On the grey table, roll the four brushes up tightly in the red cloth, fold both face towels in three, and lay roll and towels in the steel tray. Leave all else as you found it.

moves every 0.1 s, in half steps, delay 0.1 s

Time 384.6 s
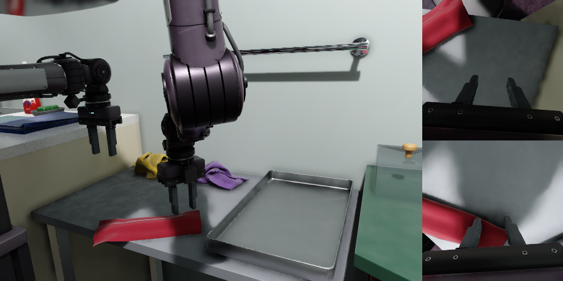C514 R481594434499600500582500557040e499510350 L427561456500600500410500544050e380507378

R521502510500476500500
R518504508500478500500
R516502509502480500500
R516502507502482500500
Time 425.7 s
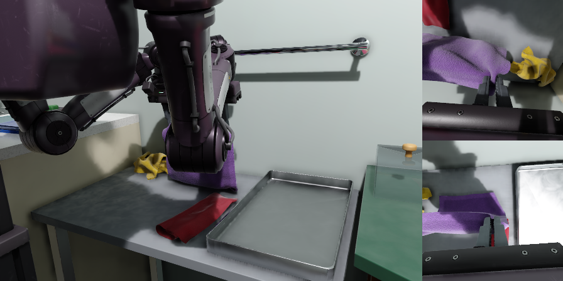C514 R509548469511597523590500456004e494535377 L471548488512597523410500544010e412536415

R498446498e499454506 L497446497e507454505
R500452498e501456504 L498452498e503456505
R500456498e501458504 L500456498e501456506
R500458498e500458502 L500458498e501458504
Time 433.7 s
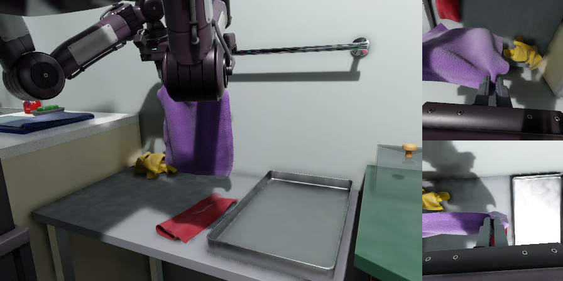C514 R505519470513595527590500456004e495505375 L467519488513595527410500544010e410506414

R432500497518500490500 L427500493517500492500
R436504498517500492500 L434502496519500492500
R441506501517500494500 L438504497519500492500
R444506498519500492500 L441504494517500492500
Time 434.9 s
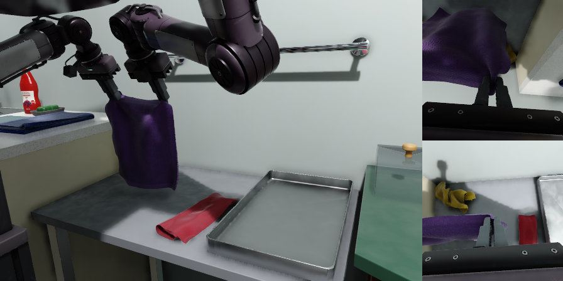C514 R468527468525585547589499455004e514501377 L429527485524585547410500545010e390509381

R483534467497500503500 L480532465497500503500
R484536463497500503500 L484534463496500501500
R483534461497500503500 L483534461496500501500
R481532459493498504500 L481534459493500504500
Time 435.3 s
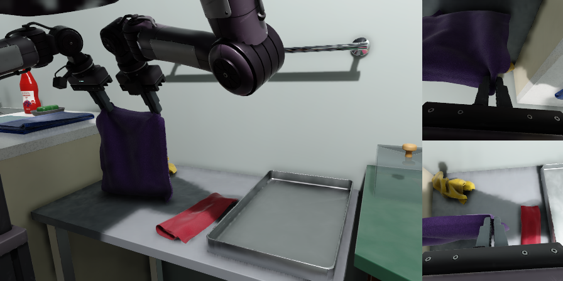C514 R463535461523586546589500455004e515501375 L424535478523586545410500544010e381506374

R480532457491500504500 L480532457491500504500
R480530455489500505500 L480530455489500505500
R480528453489500505500 L480528453489500506500
R478526454489500506500 L479526451489500506500
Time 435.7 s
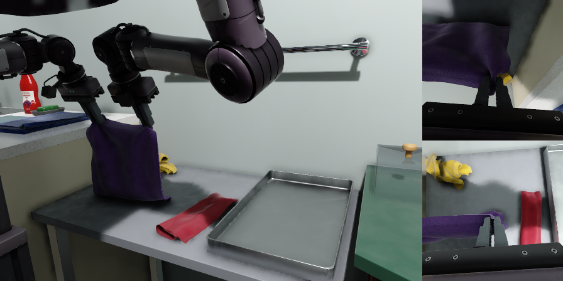C514 R459542452520590539589500455004e514504370 L420542469520590539410501544010e377503367

R480524455489500506500 L478522456489500506500
R487514470 L488512472
L497504488
hold
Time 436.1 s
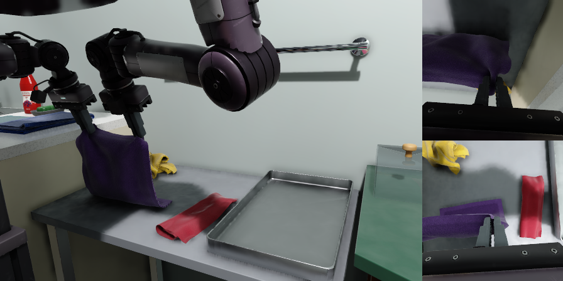C514 R455546444517593534589500455004e511506365 L416546462517593534410500544010e374500362

hold
L500498498
hold
hold
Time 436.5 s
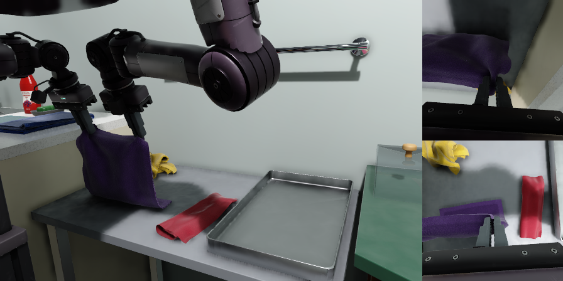C514 R455546445517593534589500455004e511506365 L416546462517593533410500544010e374499362

hold
R502498498
hold
hold
R502500498
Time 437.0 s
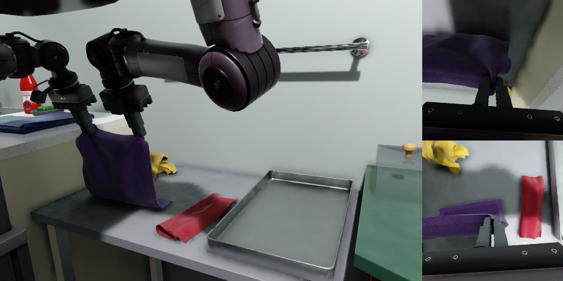C514 R455546445517593534589500455004e511506365 L416546462517593533410500544010e374499362

hold
R498506490498500500500 L498506492498500500500
R491524475494500501500 L491524475495500503500
R484538463491500504500 L484538463491500504500
R481542459489500506500 L481542461489502505500
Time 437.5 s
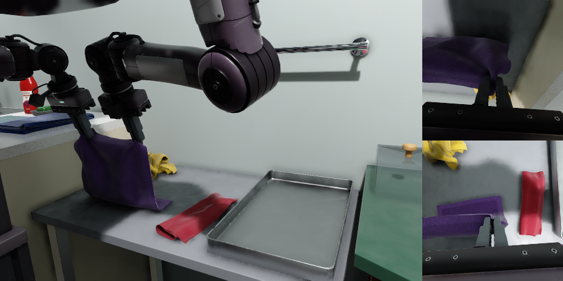C514 R455549443516593532589500455004e511506364 L415548460516594532410500544010e372499362

R483540461489500506500 L484542463489500506500e469490501
R486540466489500506500 L486540466489500506500e465492508
R487540470489500505500 L487540470489500505500e479494505
R486538472489500505500 L488538472491500504500e486494501
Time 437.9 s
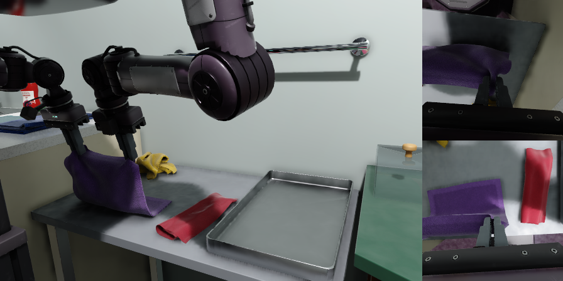C514 R451558435512596524589500455004e508508358 L412558452512596524411500545010e365496361

R488536472491500504500 L488536472493500504500e484494500
R488532474493500504500 L488534474493500504500e488496501
R491532477493500504500 L491532477493502504500e493500506
R494534483493500506500 L494534483493500506500e498504511
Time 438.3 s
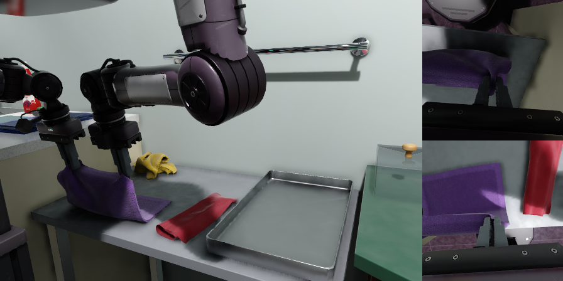C514 R448567429509598516589499455004e505509354 L409567446509598516411500545010e362495361

R497536488493500506500 L496534491491500506500e503510514
R499536494491500504500 L499536494491500504500
R502538500491500504500 L500538500493500504500
R502538502493500504500 L502538502493500504500
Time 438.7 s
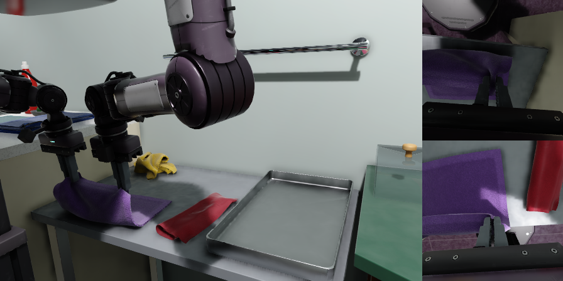C514 R447575427505599510589500455004e501510352 L408575444505599510411500545010e362496364

R503536503495500503500 L503536503493500504500
R506534509495500503500 L508534507495500503500
R509532514 L509530514497500503500
R513530520497500503500e491498526 L511528522497500503500
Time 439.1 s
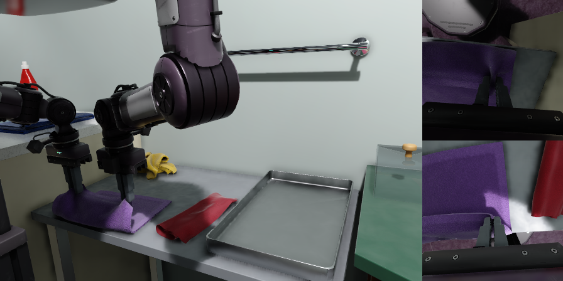C514 R448583429503600505589500455004e496510353 L409583446503600505411500545010e365500370

R513524522e493498526 L513524522
R507510513
R502502502500500500500 L502500502500500500500
L499498496
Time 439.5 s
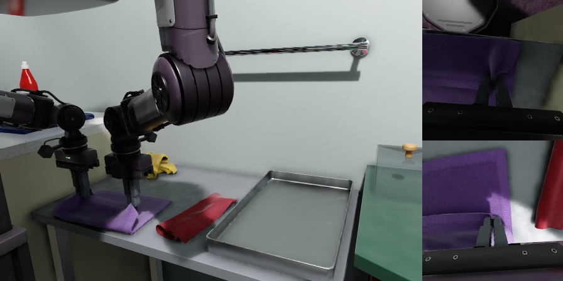C514 R450588433502600503589500455004e495510357 L411588450502600503411500545010e367503376

hold
R502498498
hold
L502500500
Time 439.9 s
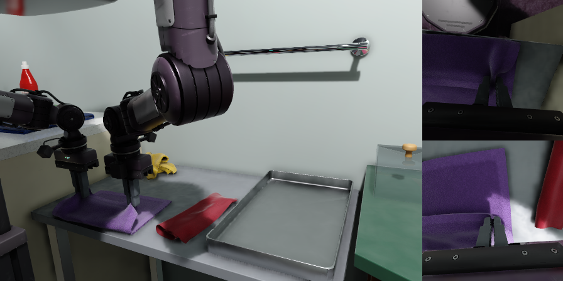C514 R450588433502600503590500455004e495510357 L411588450502600503411500545010e367503376

hold
hold
hold
hold
R499510504498500500500 L495508497498500500500
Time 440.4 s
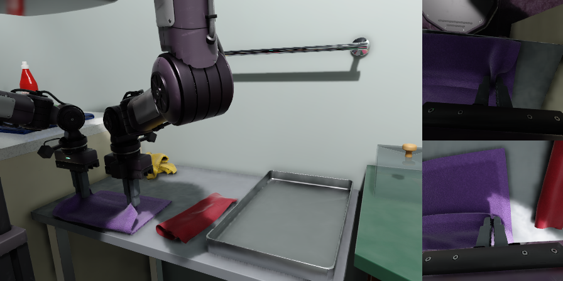C514 R450588433502600503590500455004e495510357 L411588450502600503411500545010e367503376

R498520509496500501500 L493518495497500503500
R498520509497500503500 L493520497497500503500
R499518506497500503500 L493518497497500503500
R501516504 L495516497
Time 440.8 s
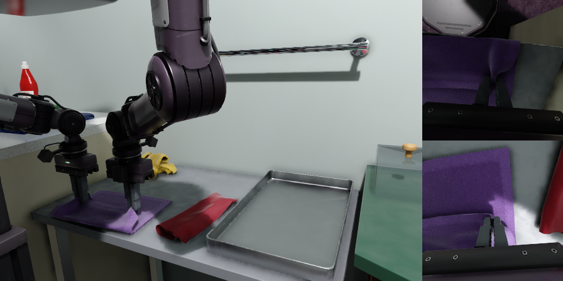C514 R449591434501600501590500456004e493510360 L410591450500600501411500545010e368504377

R500514502 L499514496
R500512500 L499512496
R502508498500500500514 L499508496500500500512
R507506496 L496504501
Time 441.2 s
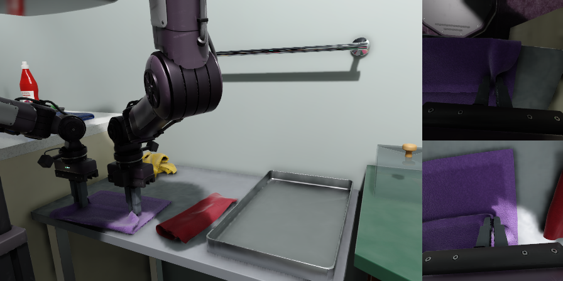C514 R449595435500600500590500456004e492509362 L409595449500600500410500545010e367504379

R511502494500500500527 L491502504500500500524
R512500491 L489500505
R514500491500500500536 L488498503500500500529
R512498491 L490498502
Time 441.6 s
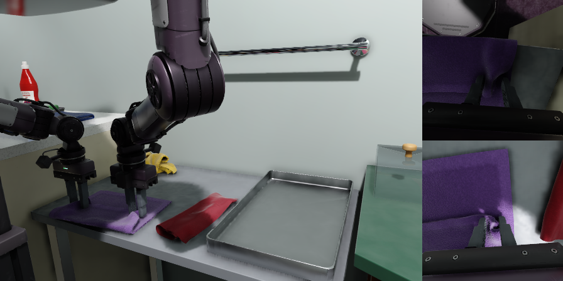C514 R451595434500600500590500456029e492509361 L407595451500600500410500545038e368504379

R512498491 L490498502
L492498502
R505500497 L496500501
hold
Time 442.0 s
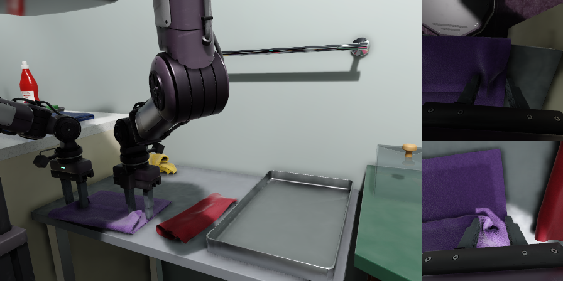C514 R453595433500600500590500456044e494510359 L405595451500600500411500545046e368504379

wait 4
L499498496
hold
L502498498
hold
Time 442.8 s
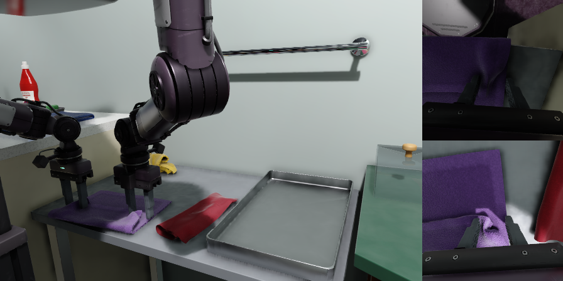C514 R453595433500600500590500456044e494510359 L405595451500600500411500545046e368504379

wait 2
R498492500500502500495 L504494499502500500495
R496488501 L508490498
R492488502 L510492498
R490492502 L512494499
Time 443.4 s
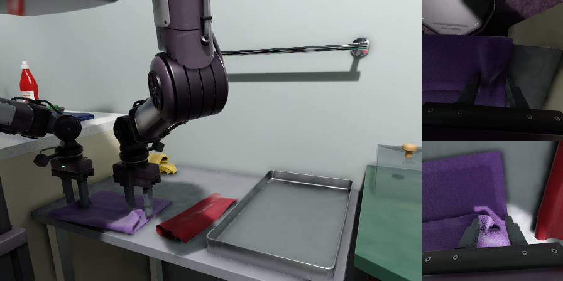C514 R453594434500600500589500455044e493510359 L405594451500600500411500545046e368504379

R489496506502500502495 L516496500
R488500509 L516500499500500500495
R493504504500500500495 L510502498
R498506500 L503504497500500500495
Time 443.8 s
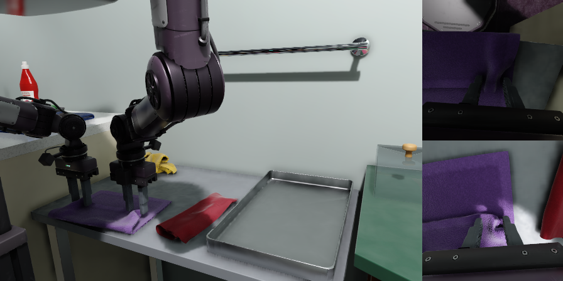C514 R450594435500600500589501455030e492509361 L409594452500600500411500545036e368505380

R502508498500500500495 L502506498
R500508498 L502508498500500500495
R499506496500500500495
L500500498500500500495
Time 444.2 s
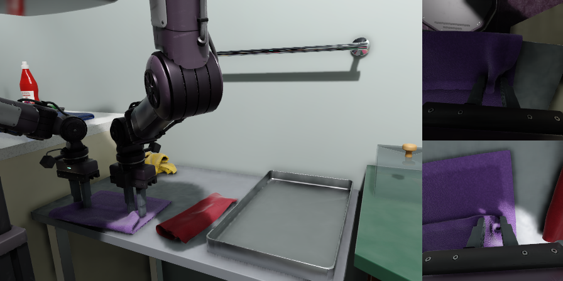C514 R450595435500600500589500455025e492509362 L409596451500600500411500545026e368505381

R502500498500500500496
L500500498500500502497
hold
hold
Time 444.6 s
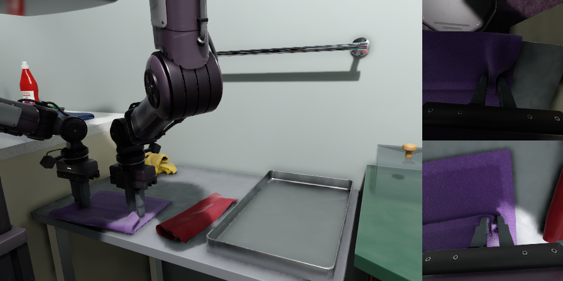C514 R450596435500600500589500455016e492509362 L409596452500600500411500545018e368505381

hold
R500500498
R500502498502498500500 L502500498502500498500
hold
R502502498500500500508 L502500498500500500510
R505502497 L498502500
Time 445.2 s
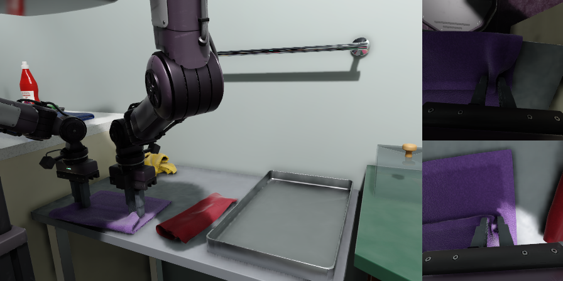C514 R450596435500600501590500456016e492509362 L409596451501600501410500545018e368505380

R509500494500500500516 L494500501500500500518
R511500494 L493500504
R511502494500500500522 L492500502500500500512
R509502494 L492500502
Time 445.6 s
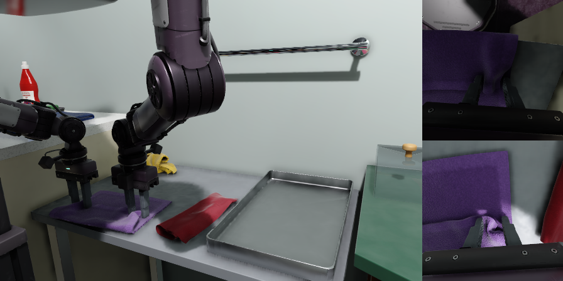C514 R452596435500600500590500455038e493509361 L408596452501600500411500545043e368505381

R509502494500500500508 L492502502500500500508
R509502496 L492502502
R507500496 L492500502
R507500496
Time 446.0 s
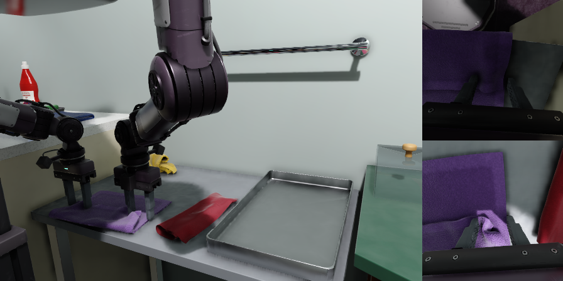C514 R453596434500600500590501456048e493509360 L406596453501600500411501545052e369505381

R505502497 L498502500
hold
hold
R502488500
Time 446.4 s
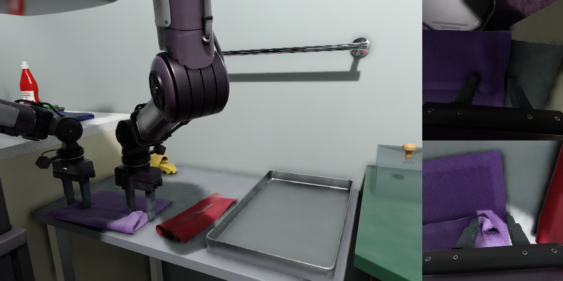C514 R454596434499600500590501456048e494510360 L405596453501600500411501545052e369505381

R502474500
R502474498
R502480498500498498495
R500488500
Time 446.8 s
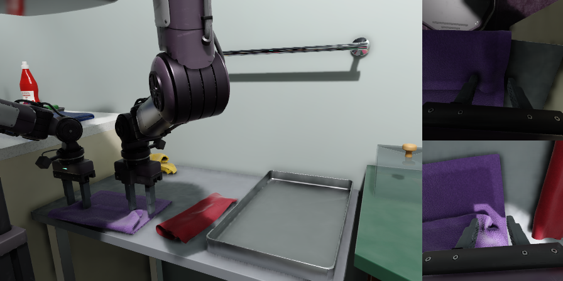C514 R454592434500600500590500456048e494510358 L405596453501600500411501545052e369505381

R497494503
R495496503
R495496503
R497498503500500500495
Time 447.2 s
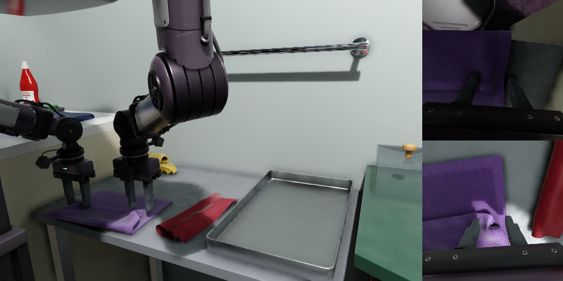C514 R453591435501600500590499456043e493510359 L405596453501600500411501545052e369505381

R497500503
R498502500500500500495
R498504500
R500510500500500500495
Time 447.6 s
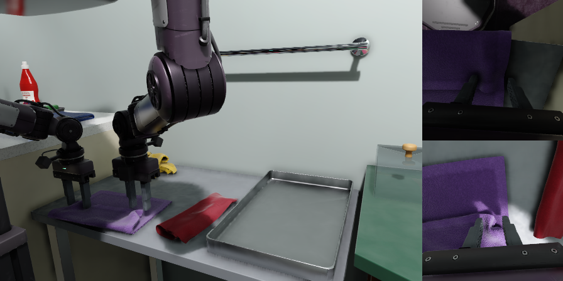C514 R453591435501600500590499456033e493510360 L405596453501600500411501545052e369505381

R500514498
R502520498500500500495
R502520498
R502512498500502502495
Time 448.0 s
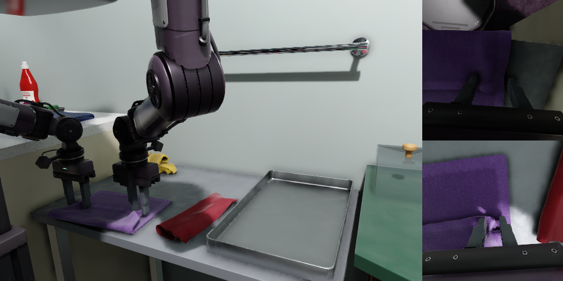C514 R453595435501600499590499456023e492509361 L405596453501600500411501545052e369505381

hold
R502500498500500500495
hold
R502500498500500500496
